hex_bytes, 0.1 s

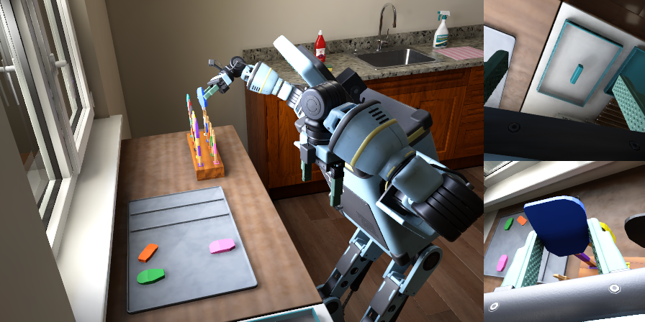R -190 587 1691, -67 39 -63, -51 37 78, 47. L 149 518 831, 0 100 0, 39 0 -92, 110. Base. Camera 903, -3 47 88, 100 6 0

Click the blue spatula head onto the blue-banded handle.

7B09427606CA839775A87800800800800800800000800800800
